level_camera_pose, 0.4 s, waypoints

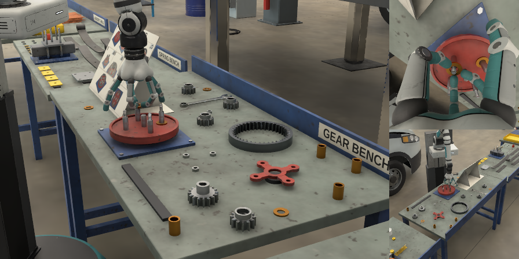R -182 496 1461, 0 100 0, 41 0 -91, 28, tips 0 -22 133, 89 -29 145, 13 18 133, -13 18 133, -89 -29 145. Base. Camera 584, -1 37 93, 100 2 0
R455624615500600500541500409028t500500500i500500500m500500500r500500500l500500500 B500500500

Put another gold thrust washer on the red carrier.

R455632615500600500541500409013t500507495i501500500m497495496r504495496
